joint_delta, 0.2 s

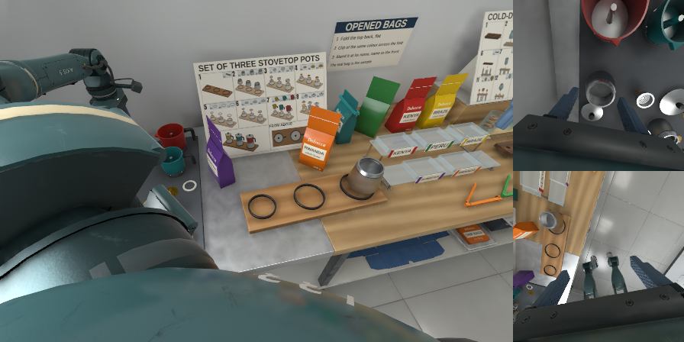R joints 120 17 -98 77 -62 98 -121, 478 -55 376, 0 0 -100, 0 -100 0, 110. L joints 92 102 -107 58 -82 76 -85, 203 756 103, 1 1 -100, -65 -76 -1, 71. Torso joints 389. Base. Head 45 47. Camera 86 56 537, 48 48 -73, 71 -71 0

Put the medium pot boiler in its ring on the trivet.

R500500500501500499500500 L509501495502496500502500 T501 B500500500
